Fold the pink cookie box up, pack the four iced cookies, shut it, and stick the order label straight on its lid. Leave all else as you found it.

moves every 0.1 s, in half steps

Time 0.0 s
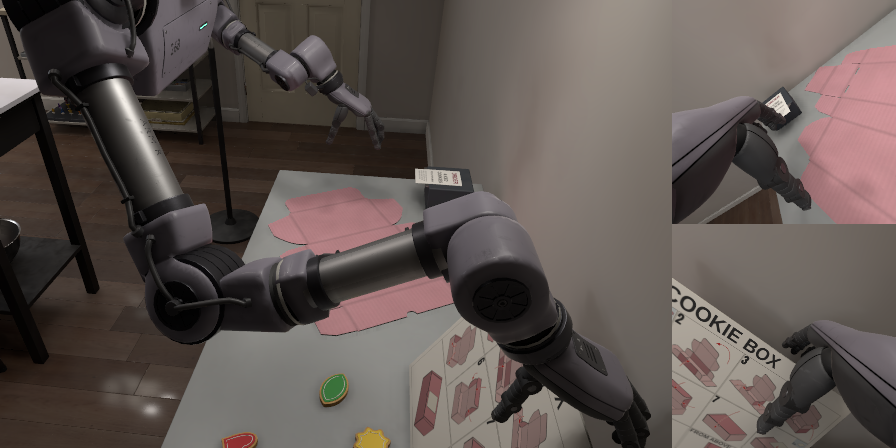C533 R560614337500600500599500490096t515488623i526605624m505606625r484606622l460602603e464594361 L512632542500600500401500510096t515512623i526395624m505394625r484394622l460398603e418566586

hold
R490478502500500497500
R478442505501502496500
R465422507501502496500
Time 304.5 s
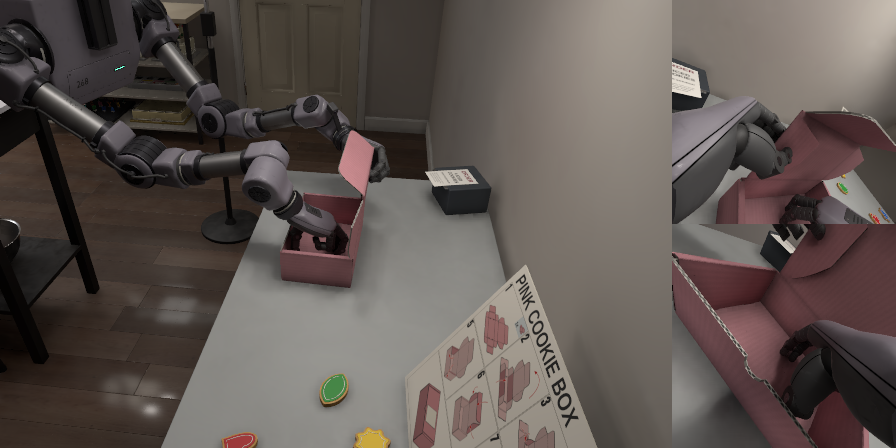C533 R492670481501600499597499522070t513503624i524589625m505588625r489540565l473538559e395631507 L518636507488526404401500513001t516456620i522439623m505440622r488458557l472461552e422637584

Lt502486494i499509498m500507499
Lt502484493i499510497m500508498r500499499l500500499
Lt503482492i499511497m500509497
Lt503481491
Lt501490496i500505498m500504498
Lt500500499i500500499m500499500l500500501
Lt500501500i500499500
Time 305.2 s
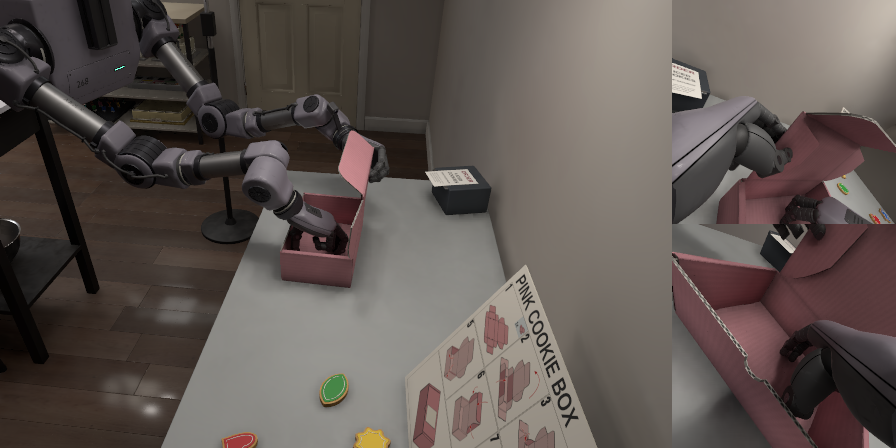C533 R492670481501600499597499522070t513503624i524589625m505588625r489540565l473538559e395631507 L518636507488526404401500513002t515457621i522440624m505441623r488457556l472460551e422637584

Li500499500m500499500
Lt500501500i500499500m500499500
Li500499500m500499500
Lt500502500i500497500m500497500
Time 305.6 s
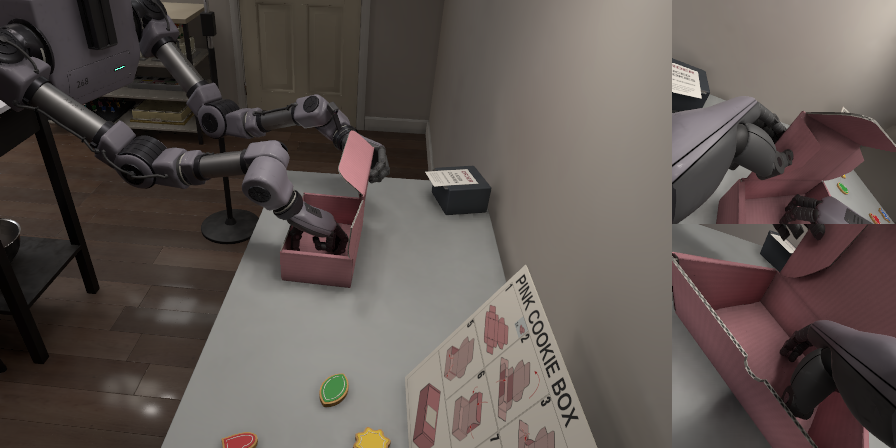C533 R492670481501600499597499522070t513503624i524589625m505588625r489540565l473538559e395631507 L518636507488526404401500513006t515460621i522438624m505440623r488457556l472460552e422637584

hold
Lt500501499
Li500501500m500501500
L498502511t500506500i500497500m500497500r500501502l500501501
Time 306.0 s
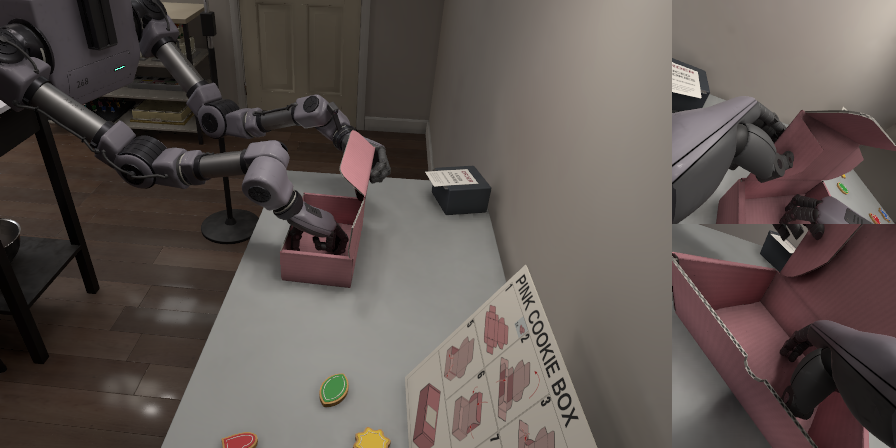C533 R492670481501600499597499522070t513503624i524589625m505588625r489540565l473538559e395631507 L518636507488526404401500513011t515462621i522436624m505437623r488457556l472460552e422637584

L501502527t500515502i501492501m500492501r500502506l500501504
L502504541t500519503i501489501m500490502r500503507l500502505
L503504545t500518503i501493501m500492502r500502506l500501505
L502504544t500509502r500501504
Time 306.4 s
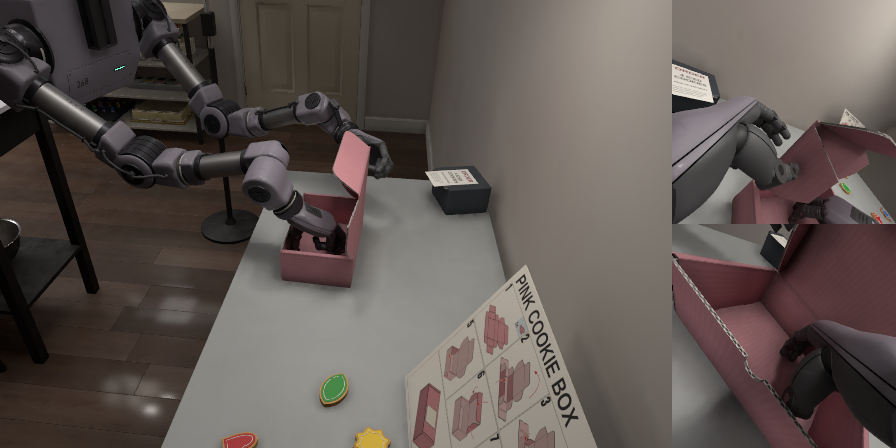C533 R491670481501600499597499522070t513503624i524589625m505588625r489540565l473538559e395631507 L519636514488526404401500513039t515481624i523426625m505428625r489460563l473462557e423639589

L502502544t500500501l500500502
L500502534t500496500m500499500
hold
L496502505l500500501
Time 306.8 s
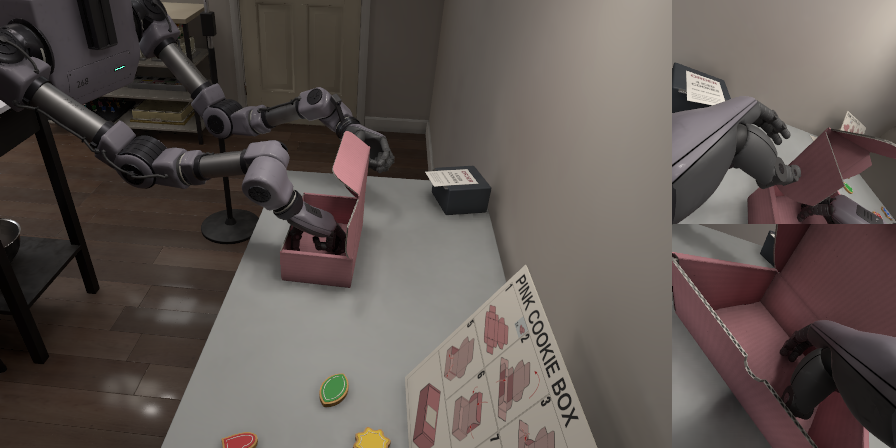C533 R492670481501600499597499522070t513503624i524589625m505588625r489540565l473538559e395631507 L519636520488526404401500513041t515481625i523426625m505426625r489460565l473462559e423641593

hold
hold
R495514503
R500500500500500500500
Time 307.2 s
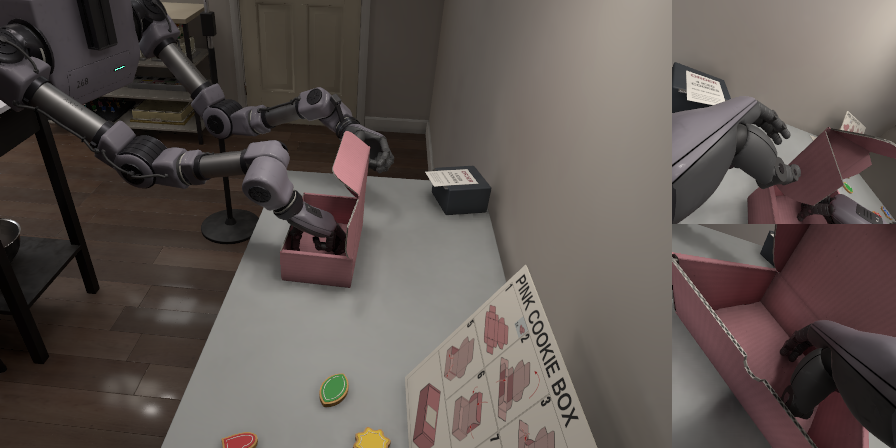C533 R491670481501600499597499523070t514503624i524589625m505589625r489540565l473538559e395630507 L519636520488526404401500513040t515481624i523426625m505426625r489460565l473462560e423641593

R500492500
R500480500
R501452498t500499500i500501500m500501500r500500501l500499501
R503426500t500499500
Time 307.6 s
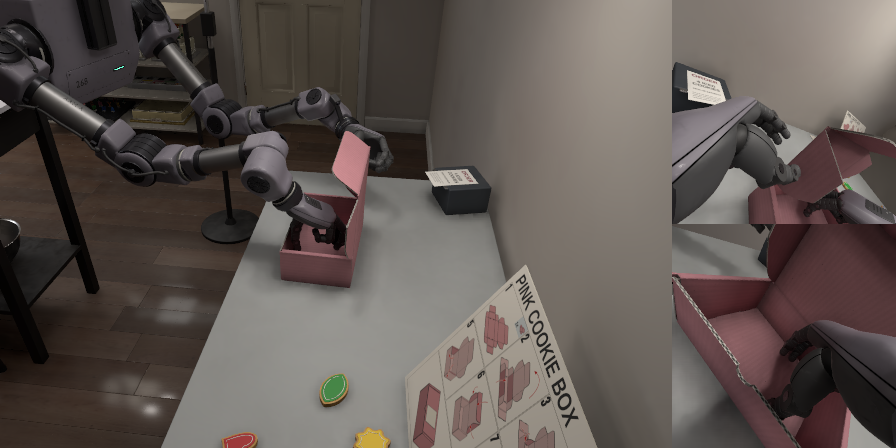C533 R491663481501600499597499522069t515505624i524589625m505589625r489540566l473538559e396629507 L519636521488526404401500513040t515481624i523426625m505426625r489460565l473462560e423641593

R502410501 L500502500
R498412499503500500500t500502500i500498500m500498500 L499500502t500501500i500498500m500498500
R495442493515504497500t500506500i499494500m500495500 L488492514505504497500t500505500i500495500m500495500
R490478487527508497500 L478482523509508492500t500508500i501491500m500491500
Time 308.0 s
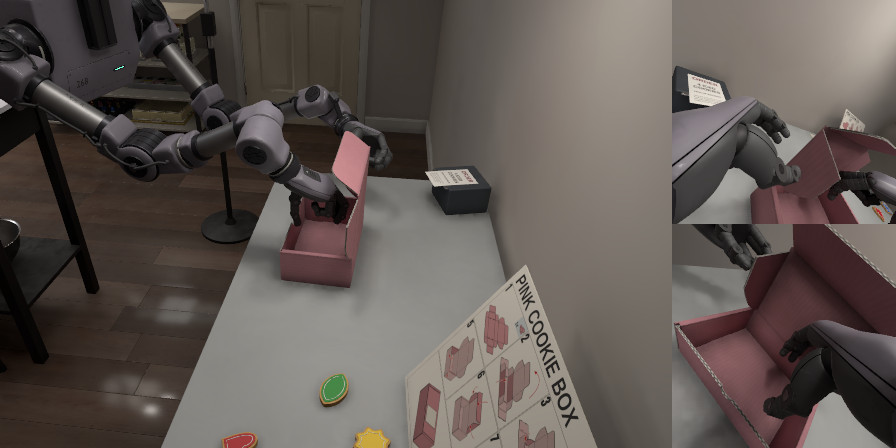C533 R491647480503600507598496520063t515508624i524586625m505586625r489540566l473537560e399625505 L517634523486529405401502515046t515484624i523422625m505422625r489460565l473462560e423641594

R486494485534510495500t500503500i500498500m500499500 L471480528511508491500t500511500i501490500m500490500
R483496486535510493500t500507500i500497500m500496500r500500498l500501499 L470480529511508491500t500511500i501490500m500490500
R483494486532510493500t500501500i500499500m500499500r500499500l500501500 L468480531512508489500t500507500
R486494485534510495500t500505500i500496500m500497500r500500499l500500499 L466480531512508489500
